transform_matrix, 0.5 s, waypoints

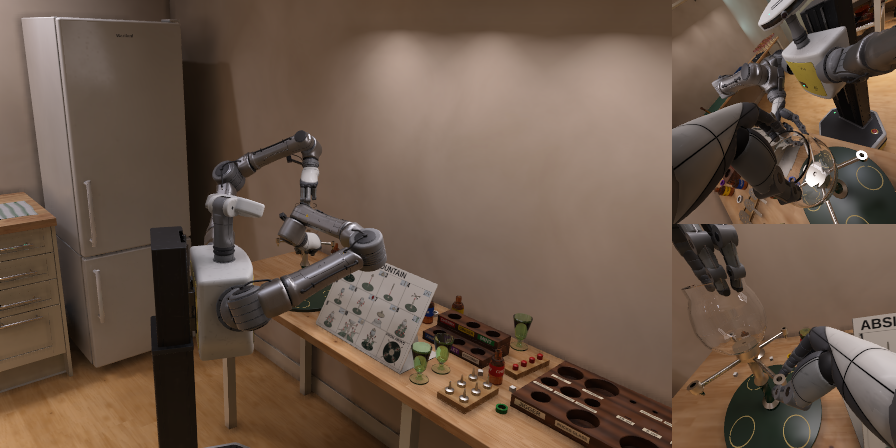R 376 274 1033, -10 70 -71, 99 15 0, 5, tips 16 34 134, 17 64 135, 7 48 68, -12 47 60. L 414 380 1175, 0 -1 -100, 28 96 -1, 78, tips 11 -4 134, 25 -98 136, 6 -99 135, -11 -47 60. Base. Camera -147 -1698 1782, 30 91 -30, 95 -30 3
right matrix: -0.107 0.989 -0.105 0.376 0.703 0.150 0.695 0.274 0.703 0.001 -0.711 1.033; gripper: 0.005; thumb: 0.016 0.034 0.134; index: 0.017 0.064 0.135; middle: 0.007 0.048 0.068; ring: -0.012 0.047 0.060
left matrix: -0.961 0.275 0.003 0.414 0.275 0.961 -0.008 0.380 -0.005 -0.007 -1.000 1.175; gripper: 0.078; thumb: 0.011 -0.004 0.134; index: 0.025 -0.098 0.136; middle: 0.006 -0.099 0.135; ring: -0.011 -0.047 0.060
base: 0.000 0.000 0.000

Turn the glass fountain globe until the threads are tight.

right matrix: -0.101 0.990 -0.100 0.375 0.708 0.142 0.692 0.275 0.699 -0.001 -0.715 1.033; gripper: 0.000; thumb: 0.017 0.047 0.130; index: 0.019 0.052 0.132
left matrix: -0.953 0.302 -0.004 0.414 0.302 0.953 -0.007 0.380 0.002 -0.008 -1.000 1.175; gripper: 0.080; thumb: 0.011 -0.003 0.134; index: 0.025 -0.100 0.136; middle: 0.006 -0.100 0.135
